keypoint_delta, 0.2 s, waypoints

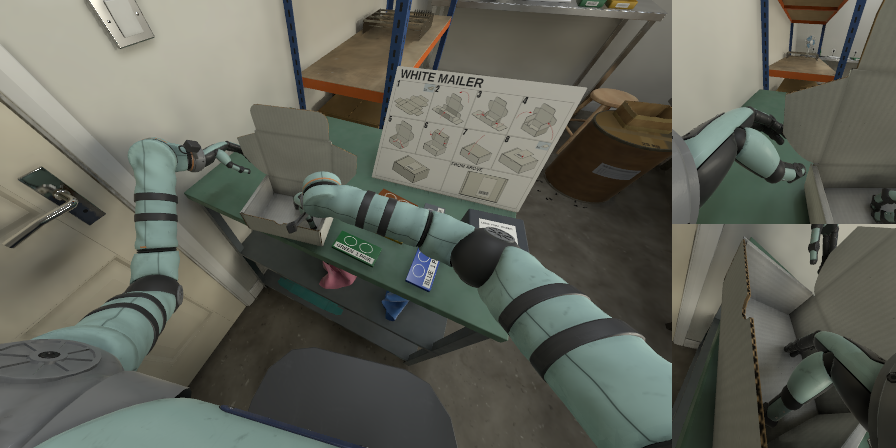R -97 489 381, -1 100 2, -51 -3 86, 81, tips 13 -10 102, 18 89 104, 3 92 105. L -253 391 497, 75 66 5, 5 3 -100, 40, tips 12 -13 104, 18 -65 105, 4 -66 105. Base. Camera 501, -2 81 59, 100 3 0

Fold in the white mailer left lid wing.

R500511500496500510504499495t502504502i500500499m500499501 L516501464486517510487513501t500500500i500500500 B500499500
